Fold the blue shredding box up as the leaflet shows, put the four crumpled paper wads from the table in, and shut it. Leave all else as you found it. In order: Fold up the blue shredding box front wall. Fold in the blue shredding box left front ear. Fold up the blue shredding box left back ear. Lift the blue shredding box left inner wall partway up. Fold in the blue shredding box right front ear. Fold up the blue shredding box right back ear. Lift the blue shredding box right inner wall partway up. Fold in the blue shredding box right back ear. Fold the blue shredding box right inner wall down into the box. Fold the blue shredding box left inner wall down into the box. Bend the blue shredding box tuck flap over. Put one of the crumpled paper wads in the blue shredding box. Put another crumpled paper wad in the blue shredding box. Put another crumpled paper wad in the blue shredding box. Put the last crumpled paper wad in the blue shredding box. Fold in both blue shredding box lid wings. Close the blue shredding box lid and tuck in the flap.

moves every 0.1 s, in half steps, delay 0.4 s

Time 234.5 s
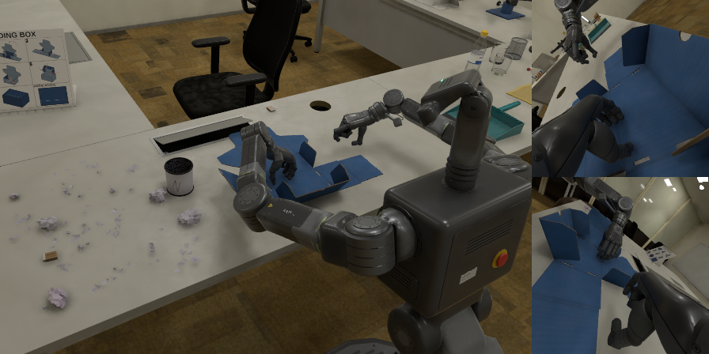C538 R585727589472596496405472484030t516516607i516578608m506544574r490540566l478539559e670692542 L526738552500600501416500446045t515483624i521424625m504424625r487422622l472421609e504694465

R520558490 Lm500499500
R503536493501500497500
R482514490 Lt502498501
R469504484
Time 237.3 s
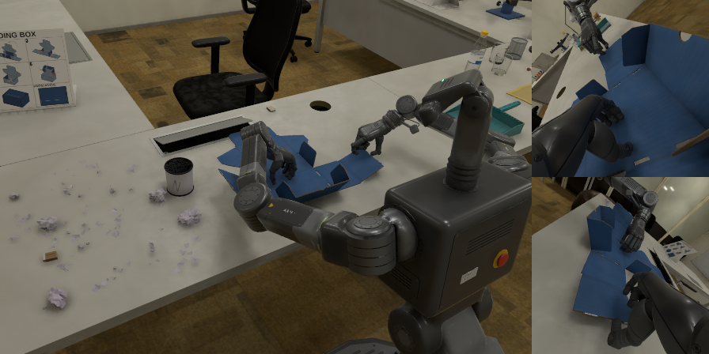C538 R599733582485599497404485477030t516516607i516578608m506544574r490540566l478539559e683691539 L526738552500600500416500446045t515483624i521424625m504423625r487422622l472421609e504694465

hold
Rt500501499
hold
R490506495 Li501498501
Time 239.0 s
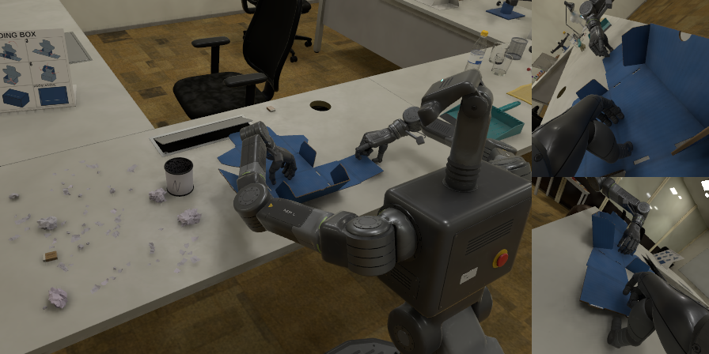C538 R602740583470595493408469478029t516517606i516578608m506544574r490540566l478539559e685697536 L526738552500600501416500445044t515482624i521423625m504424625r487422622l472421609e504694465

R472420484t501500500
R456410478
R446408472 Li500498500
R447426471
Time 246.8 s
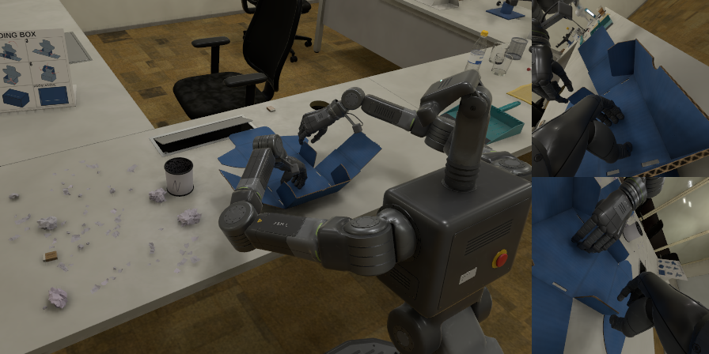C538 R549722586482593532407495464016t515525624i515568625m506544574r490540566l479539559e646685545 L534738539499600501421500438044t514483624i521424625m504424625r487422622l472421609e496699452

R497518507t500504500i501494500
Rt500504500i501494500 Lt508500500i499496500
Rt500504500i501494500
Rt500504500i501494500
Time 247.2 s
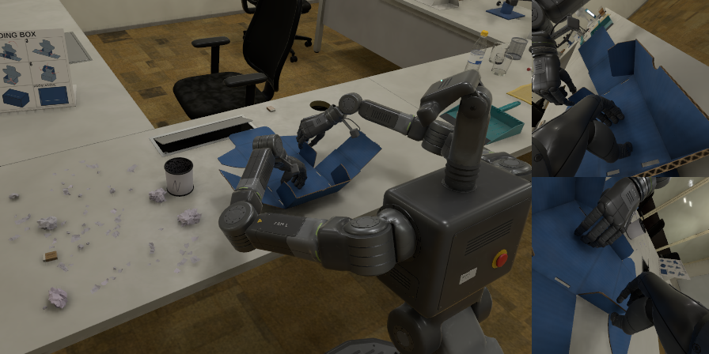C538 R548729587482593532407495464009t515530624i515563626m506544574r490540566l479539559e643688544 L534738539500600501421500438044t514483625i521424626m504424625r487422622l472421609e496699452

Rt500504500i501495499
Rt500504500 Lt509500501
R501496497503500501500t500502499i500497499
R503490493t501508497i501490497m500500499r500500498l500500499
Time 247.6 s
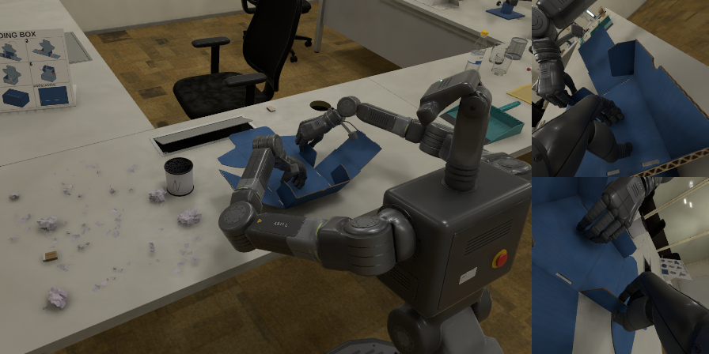C538 R547732588482593532407495464000t515535624i516556626m506544574r490540566l479539559e642689544 L534738539500600501421500438044t514483624i521424625m504424625r487422622l472421609e496699452

R506484491503500501500t502515494i503483493m500500497r500500497l501500497 Lt509501501
R507478489504500502500t502518493i504481492e523488507
R508476483505500504500m500500497r500500497l501501497 Li500498500
R513474478505500504500t502518493m500500497r500500497 Li500499500
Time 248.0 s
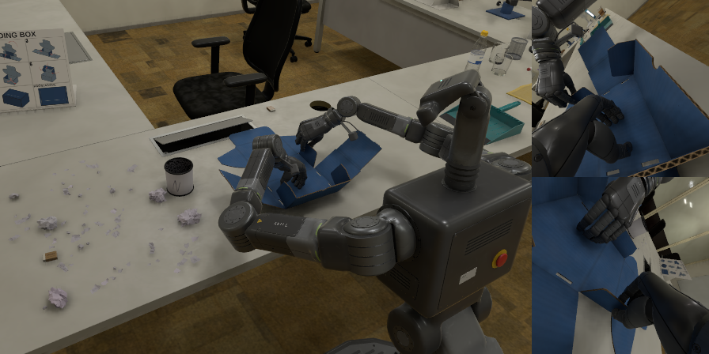C538 R547731588482593533407495464000t515537625i517553626m506544574r490540566l479539559e643689544 L534738539500600501421500438044t514482624i521423625m504424625r487422622l472421609e496699452

R512474474507500503500m500500497r500500497l500500498
R513474471507500503500m500500497r500500497l500500498 Li500501500
R516474469507500503500
R517478466507500503500m500500497r500501497l500501498
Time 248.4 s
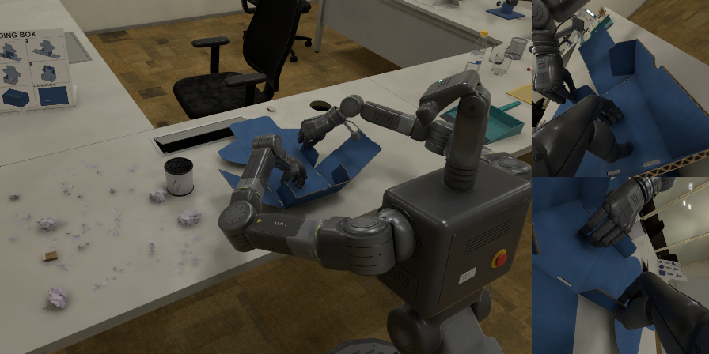C538 R549728586480591536407494463000t515538624i517551625m506544571r490540563l479539556e648688545 L534738540499600501421500438045t515483624i520421625m504424625r487422622l472421609e495699452

R517484466505500504500 Li500502500
R516490465505500504500m500500497l500501498
R516492465507500503500 Li500502501
R516494465507500503500m500501498r500501499l500501499 Lt504501500i499502501
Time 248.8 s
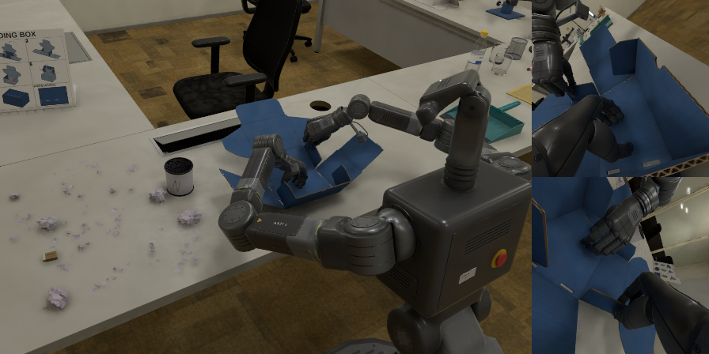C538 R552724581478589540407494463000t515538624i517551625m506544567r490540559l479540554e655687545 L534738540499600501421500438045t516483625i521421625m504424625r487422622l472421609e495699452

R515498463504500502500 Lt503501500
R518504464504500502500
R516508465505498501500r499501499 Lt502500500
R515514470505498501500
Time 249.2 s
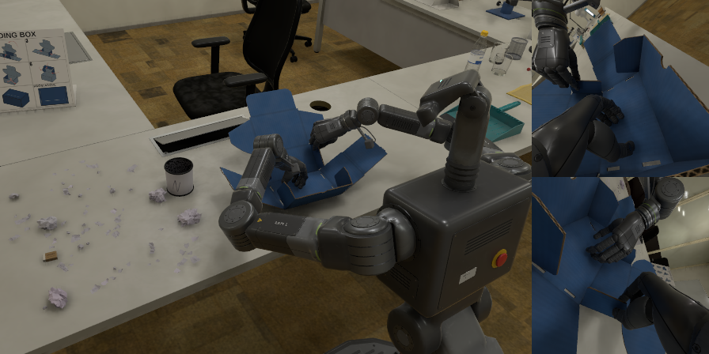C538 R555722575476586545407493463000t515538624i517550625m506544564r490541557l478541552e663687545 L534738540499600500421500438044t518483625i522423625m504424625r487422622l472421609e496699452

R510516475503500501500 Lt501500501
R507516481
R505514490499500498500 Lt501500501
Lt500500501i500502500
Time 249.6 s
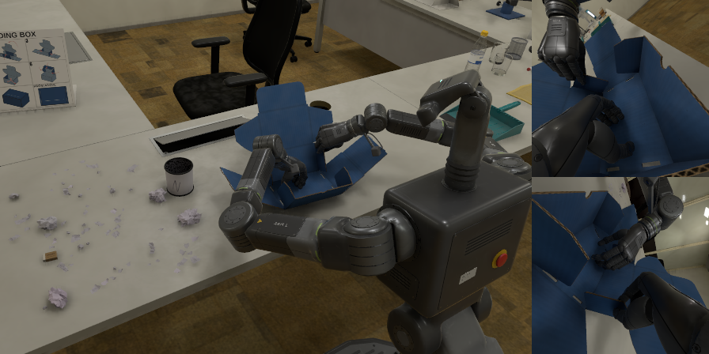C538 R559721568473583549408492463000t514539624i517551625m506545563r490542556l478542551e669688544 L534738539500600501421501438045t518483624i521423626m504424625r487422622l472421609e496699452

R501512497
Rt505517494r500501500
Lt499501500i500502499
hold
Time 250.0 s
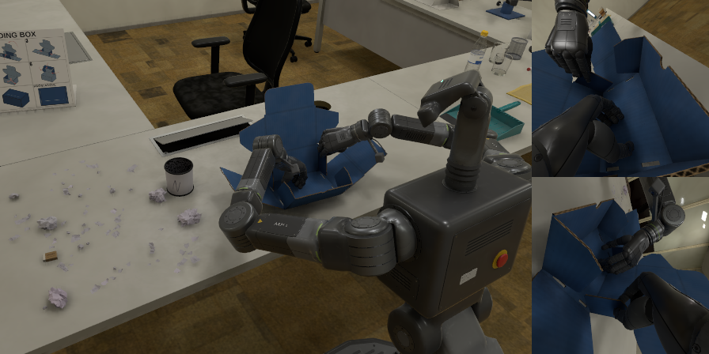C538 R560722565472581551408491462000t513539624i517551625m506545563r490542556l478542551e672690543 L534738539500600501422501438044t517483625i521423626m504424625r487422622l472421609e496699452

R506510499498502497500
R514508496495504496500 Lt498500500i501503500
R515512491 Lm500499500
R511514484499500498500e514500496
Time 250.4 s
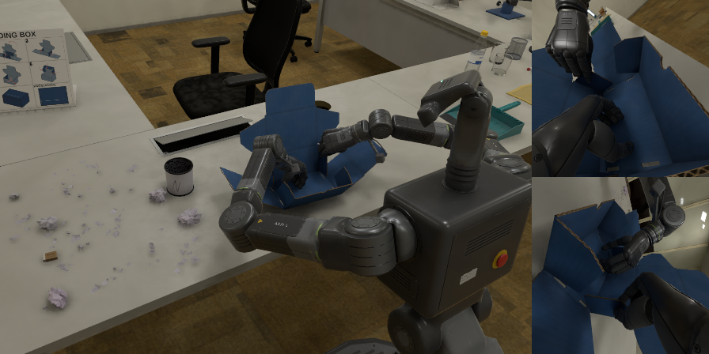C538 R560722564472581551408491462000t513539624i517551625m506545563r490543556l478542551e672690543 L534738539500600501422500438044t517483625i521423626m504424625r487422622l472421609e496699452

R508514486e510500497 Lt497500501
Re503500498 Lt498498500i500502500
Rt506517493 Lt498494500i500503500m500502500
Lt499490499i500505500m500503500
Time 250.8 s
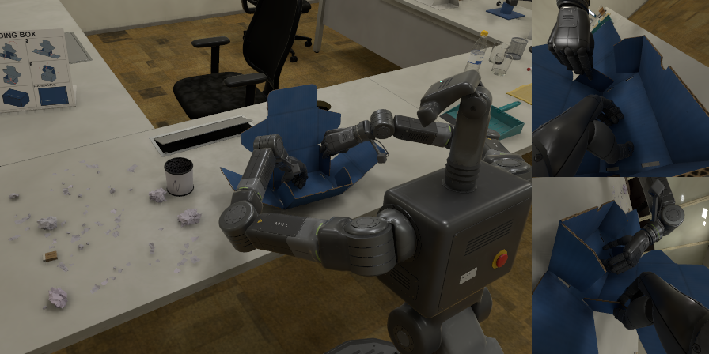C538 R562722564473582550407491464000t513539624i517551625m506545563r490543556l478542551e673690542 L534738539500600500422500438045t517483624i521423625m504424625r487422622l472421609e496699452

L494530494
L497494495t499492499i500505500m500501500
L497450495t498498500i500503500m500498500r500499500l500499500
L497402499t499507501i500499500m500496501
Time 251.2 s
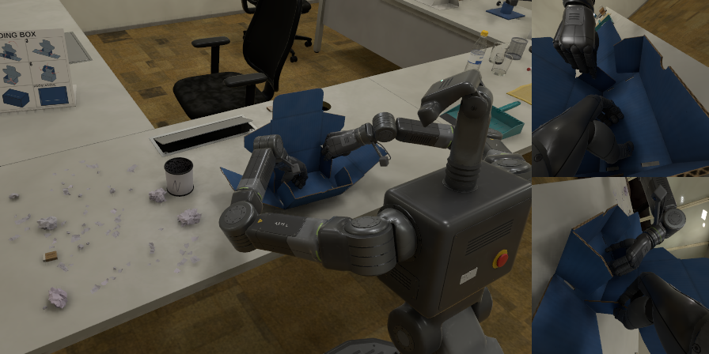C538 R563723562472582551407491464000t513539624i517551625m506545563r490543556l478542551e675689542 L534738539500600501422500437045t517483624i521423625m504424625r487422622l472421609e496699452

L501382497503502501500t499509501i500496500m500496500
L499402491511506507500l500499500
L495430484522510513500m500499500e478468483
L489458478527512517500
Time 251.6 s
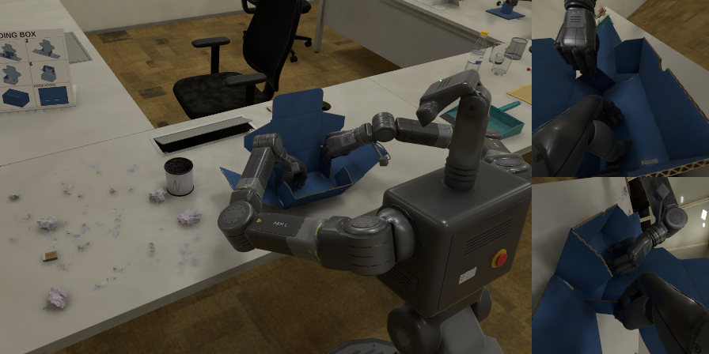C538 R563723562472582550407491464000t514539623i517551625m506545563r490543556l478542551e675689542 L534735539500600499422500438035t516476624i521426625m504426625r487422622l472421609e495697452

L488472477529514517500
L486482478532514518500
Rt507517494 L489484478532514518500
L489484478529514517500
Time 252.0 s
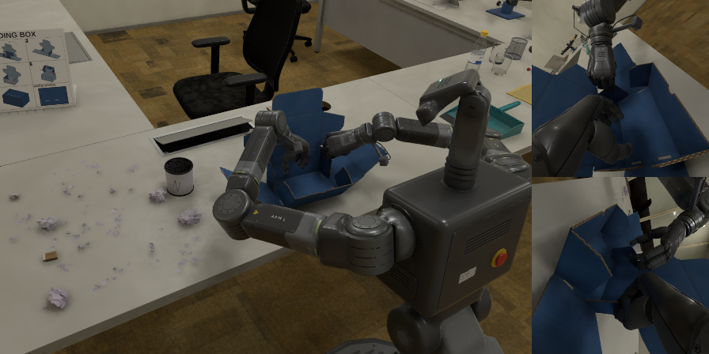C538 R563723562472582550407491464000t514539623i517551625m506545563r490543556l478542551e675689542 L533715538495600508419501441048t515484625i521422625m504422625r487422622l472420609e491689452

L489484478529514517500
L491490485522510513500
hold
hold
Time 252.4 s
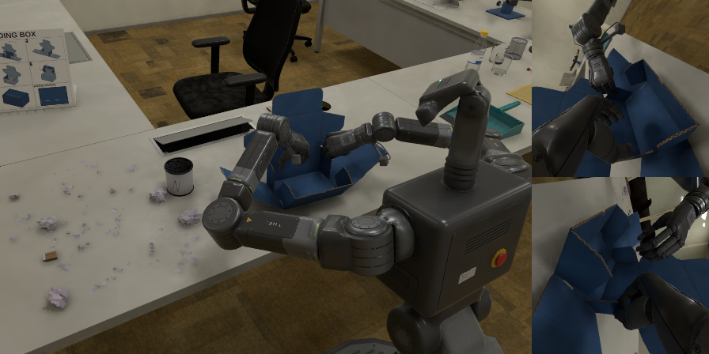C538 R563723562472582550407491464000t514539623i517551625m506545563r490543556l478542551e675689542 L530710534484594531414502449048t515485625i521422625m504422625r487422622l472419609e486689442

hold
L502498499
hold
hold
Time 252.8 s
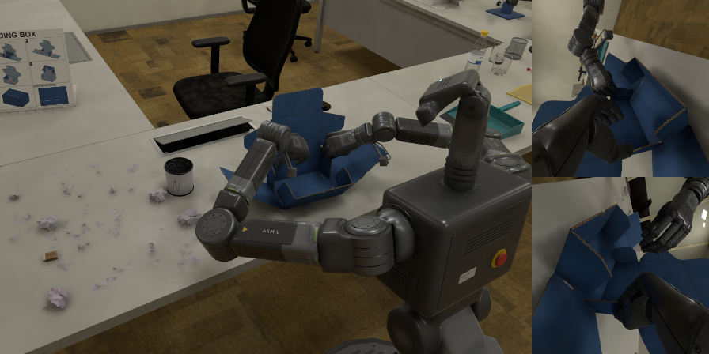C538 R563723562472582550407491464000t514539624i517551625m506545563r490543556l478542551e675689542 L528708532479586546410502456048t515485625i521422625m504422625r487422622l472419609e484690436

L501496497
hold
L501498497
hold
hold
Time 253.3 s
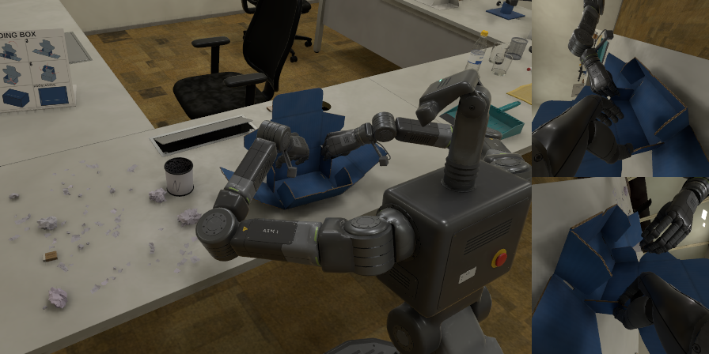C538 R563723562472582550407491464000t514539624i517551625m506545563r490543556l478542551e675689542 L528708532479587545410502456048t515485625i521422625m504422625r487422622l472419609e484690436

R503510498t507520491i504479490 L482528494t500495500i500504500m500505500r500505500l500504500
R504512495t508525489i505474487 L469558491t500494500i500505500
R504512495t508526488i505473486 L473578491i500505500m500505500r500506500l500504500
L491580494t500499500i500502500m500501500l500505500
Ri505473486 L504582495t501493499i500503500m500502500
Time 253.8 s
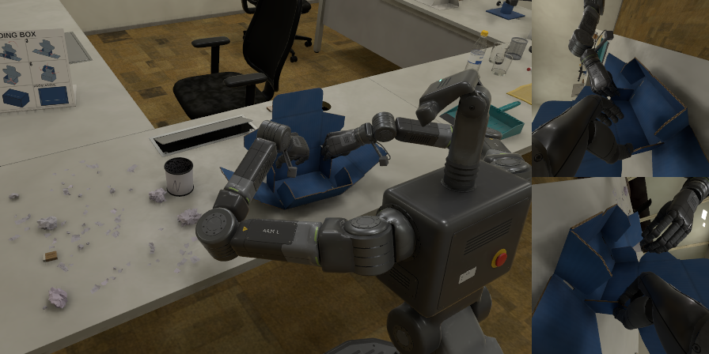C538 R563723562472582550407491464000t514539624i517551625m506545563r490543556l478542551e675689542 L528708532479587546410502456048t515485625i521422625m504422625r487422622l472419609e484690436

L507578496t500498500m500502500l500501500
L507562496t501493499i500504500l500501500
L502540499t501485496i500508498m500505498
L494518513t500501500i501500500m500501500
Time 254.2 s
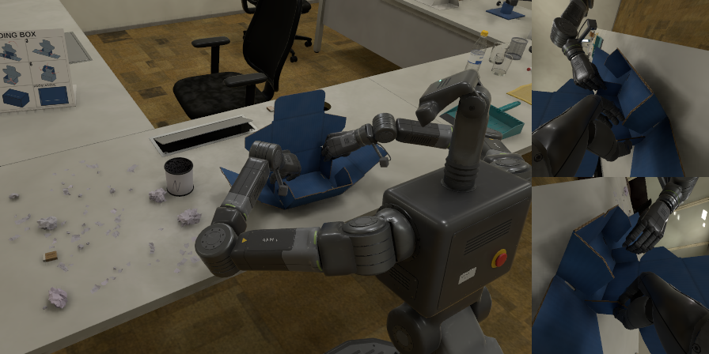C538 R563723561472582551407491464000t514539624i517551625m506545563r490543556l478542551e675690542 L524724530479587545410502456037t515479625i521427625m504427625r487428622l472426609e484696430

L489506528t499506501
L484506535t498508502i500496501
L482508536t499505501
L482512536t499504501e508498528
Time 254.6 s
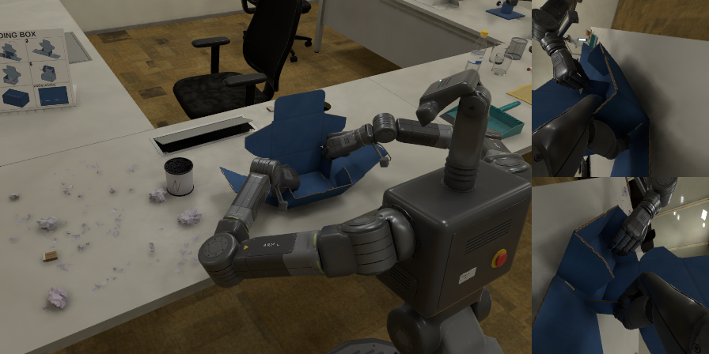C538 R563723561472582551407491464000t514539624i517551625m506545563r490543556l478542551e675690542 L524735530479587545410502456022t516470623i521434624m504431624r487429622l472427609e486702428

L485514533
L489510521t500502500
hold
hold
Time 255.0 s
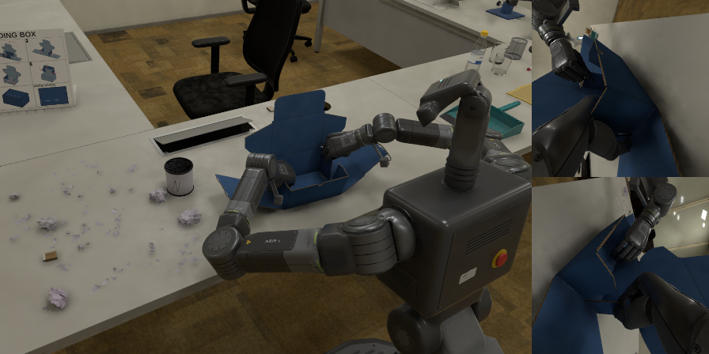C538 R563723561472582550407491464000t514539624i517551625m506545563r490543556l478542551e675690542 L521736537480587545410502456032t515477625i521430625m504430625r487429622l472427609e488702433

Lt501500500l500499500
Rt509526488 Lt501499500i500502500m500503500r500504500l500503500
Li500505500m500505500r500506500l500505500
L498502501m500505500r500506500
Li500505500m500505500r500506500l500505500
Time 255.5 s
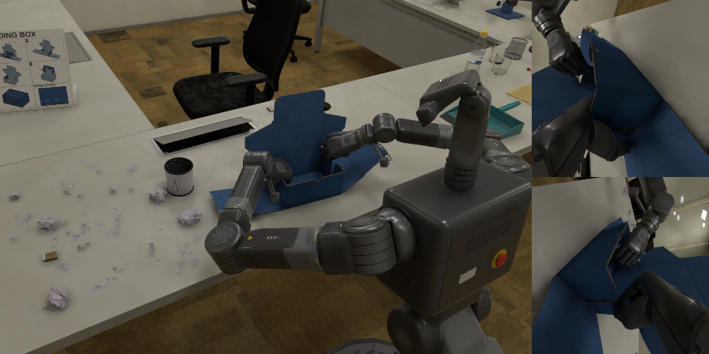C538 R563723561472582551407491464000t514539624i517551625m506545563r490543556l478542551e675690542 L519737541479587545410502456034t514479625i521430625m504430625r487429622l473428609e489701437

Li500505500m500505500r500506500l499505500
Li500505500m500505500r500506500l499505500
Lt500499500i500505500m500505500r500506500l499505500
Li500506500m500505500r500506500l499505500
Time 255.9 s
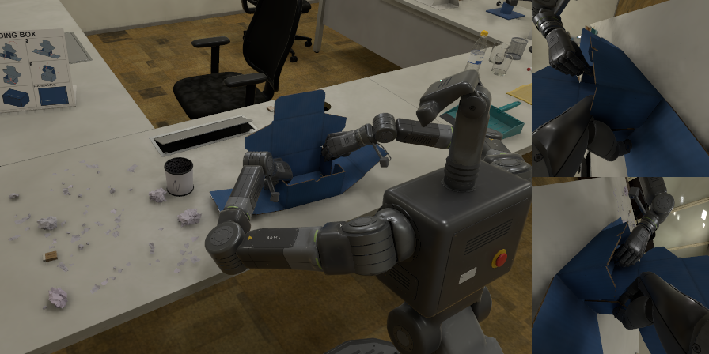C538 R563723561472582551407491464000t515539624i517551625m506545563r490543556l478542551e675690542 L519737541479587545410502456029t515479625i521435625m504435625r487435622l474432609e489701437

L499502498i500506500m500505500r500506499l499505500
Li500507500m500505500r500506499l499505500
Li500507500m500505500l499505500
Lt501491499i500505498m500501499r500504500l499507500
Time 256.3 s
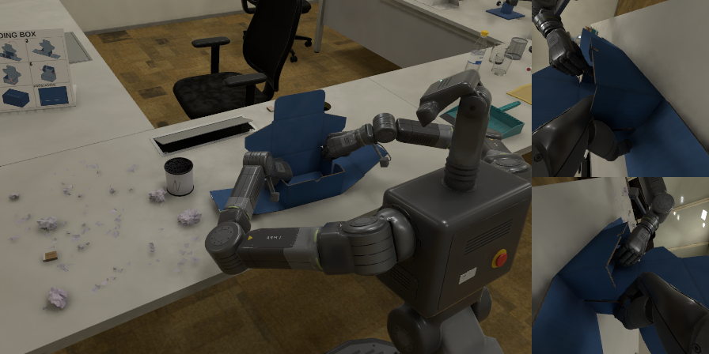C538 R563723561472582551407491464000t515539624i517551625m506545563r490543556l478542551e675690542 L519737541479587545410502456023t515478625i521440626m504441625r487442622l474438609e489702437

Lt502478495i500510495m500503498
Lt504467488i499514492m500506496
Lt504470487i499513493m501507496
Lt503474489i499515493m501507497r502506497l499501500
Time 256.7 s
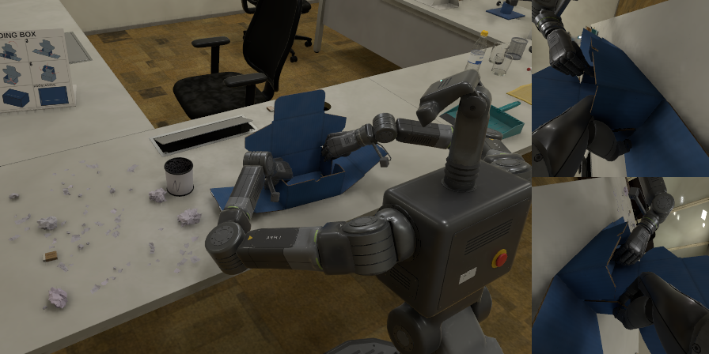C538 R563723561472582551407491464000t515539624i517551625m506545563r490543556l478542551e675690542 L519737541480587546410502456017t514478625i521445627m504447626r487449621l473444609e489702437

Li499518492m501507497l499503500
Li499519492m500508497
Lt503475488r500504498
Lt503474488r500504498l498500500
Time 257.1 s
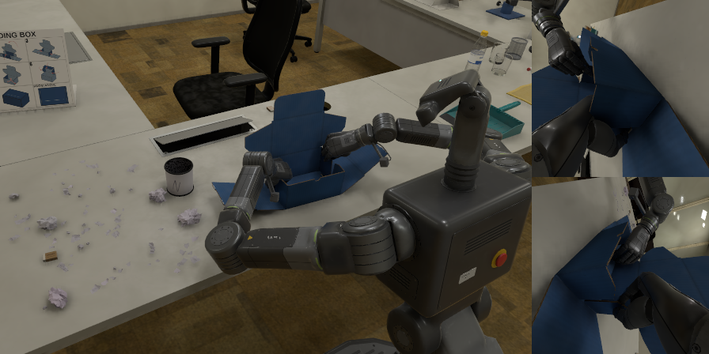C538 R563723561472582551407491464000t515539624i517551625m506545563r490543556l478542551e675690542 L519738541479587545410502456000t516463622i520450623m504450623r487450622l474449609e489702437

Ll499501500
hold
hold
hold
R503510501501502497500t507519492i504481491
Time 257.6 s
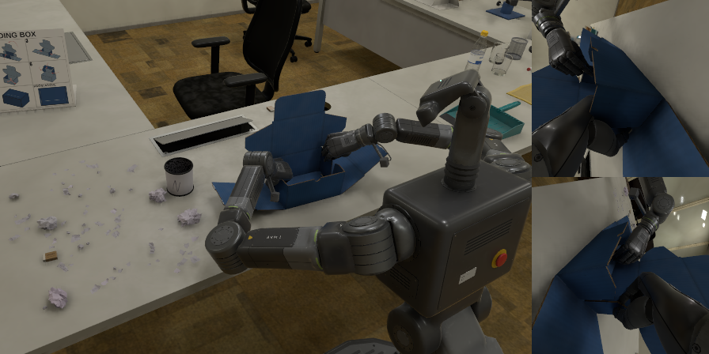C538 R563723561472582550407491464000t515539624i517551625m506545563r490543556l478542551e675690542 L519738541480587545410502456000t516464623i521452625m504451624r487452621l474452609e489702437

R502508499t502506498i501494498
R503506498t500499500i500501500
R506498494t500499500i500501500
R512476481499500498500t501498500i500501500
R516450469t501498500i500502500 Li498518490
R521436461t501494500i499508499m500500502r500499502l500499501
R519442463t501488500i499513499m500499505l501498503
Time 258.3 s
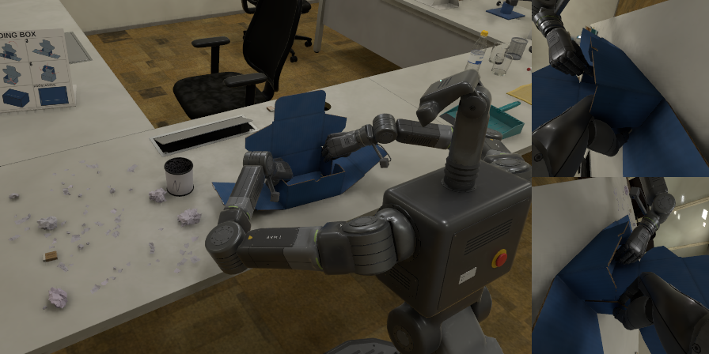C538 R564723561473582551407492464000t514538624i517552626m506545563r490543556l478542551e675690542 L519738541480587545410502456000t516464623i521452625m504451624r487452621l474452609e489702437

R512462477i498514500m500499503r500498506l501497504
R504486491t500494500i499509500m500499506r500499504l501499505
Rm500500504
Ri500501500m500501504r500500502l500500503
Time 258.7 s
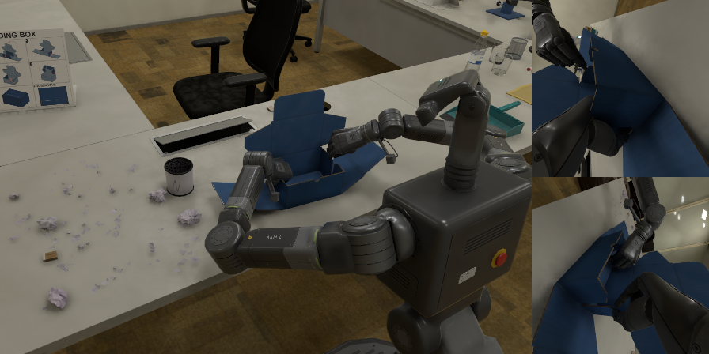C538 R567715555473582551407492464000t515535624i516555625m506545563r490543557l478542551e678687542 L519737541479587545410502456000t516464623i521452624m504452624r488452621l474452609e489701437

Rm500499503r500499503
Rt500496501i500505501m500499504r500499503
Rt500485502i500516502m499503523r500496513l501498505
Rt500473501i502525501m497524544r498511541l501499525
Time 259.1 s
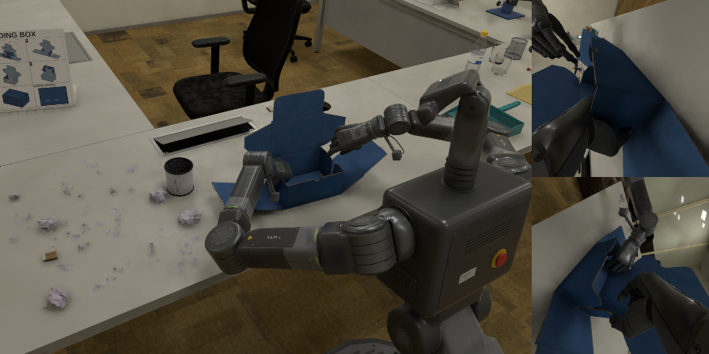C538 R568711552473582551407492464016t515525624i515569625m507543570r490541562l479539557e679685542 L519737541479587545410502456000t516464623i521452624m504452624r488452621l474452609e489701437

Rt500470499i503529498m496550547r495546555l498522546
Rt500477497i506521497m499558528r497565541l491558540
Rr499553515l492564517 Lt502474488i498519490r501502499
Rm501519500r502523500l496542497
